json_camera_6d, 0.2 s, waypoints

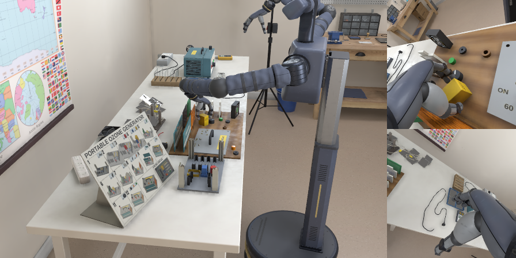R 362 -575 2344, 0 91 42, -95 -13 29, 96, tips 15 -12 123, 21 106 124, 4 106 125, -13 107 122, -28 104 102. L 56 -67 2172, 0 91 42, -81 25 -53, 52, tips 14 -13 124, 24 -80 125, 6 -80 125, -10 -40 61, -22 -40 55. Base. Camera 909, 0 -91 -42
{"right": {"position": [0.362, -0.575, 2.344], "rotation": [-0.316, 0.400, -0.860, -0.949, -0.130, 0.288], "gripper": 0.096, "thumb": [0.015, -0.012, 0.123], "index": [0.021, 0.106, 0.124], "middle": [0.004, 0.106, 0.125], "ring": [-0.013, 0.107, 0.122], "little": [-0.028, 0.104, 0.102]}, "left": {"position": [0.056, -0.067, 2.172], "rotation": [0.581, 0.342, -0.739, -0.814, 0.245, -0.527], "gripper": 0.052, "thumb": [0.014, -0.013, 0.124], "index": [0.024, -0.080, 0.125], "middle": [0.006, -0.080, 0.125], "ring": [-0.010, -0.040, 0.061], "little": [-0.022, -0.040, 0.055]}, "base": [0.000, 0.000, 0.000]}

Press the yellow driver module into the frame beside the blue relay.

{"right": {"position": [0.361, -0.575, 2.344], "rotation": [-0.316, 0.401, -0.860, -0.949, -0.130, 0.288], "gripper": 0.096, "thumb": [0.015, -0.012, 0.123], "index": [0.021, 0.106, 0.124], "middle": [0.004, 0.106, 0.125], "ring": [-0.013, 0.107, 0.122], "little": [-0.028, 0.104, 0.102]}, "left": {"position": [0.056, -0.073, 2.168], "rotation": [0.581, 0.342, -0.739, -0.814, 0.245, -0.527], "gripper": 0.052, "thumb": [0.015, -0.013, 0.124], "index": [0.024, -0.080, 0.125], "middle": [0.006, -0.080, 0.125], "ring": [-0.010, -0.040, 0.063], "little": [-0.020, -0.038, 0.058]}, "base": [0.000, 0.000, 0.000]}
